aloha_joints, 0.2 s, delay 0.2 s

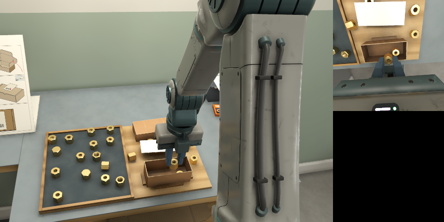R joints 5 26 0 127 0 27 -4, 451 -34 893, 0 0 -100, -2 -100 0, 21. Torso joints 534. Base. Camera -36 171 1509, 72 -25 -65, -25 -96 9
[0.093, 0.448, 0.006, 2.220, 0.005, 0.470, -0.070, 0.19, 0.534, 0.000, 0.000, 0.000]

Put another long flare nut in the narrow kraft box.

[0.087, 0.471, 0.002, 2.218, 0.002, 0.451, -0.065, 0.11, 0.534, 0.000, 0.000, 0.000]
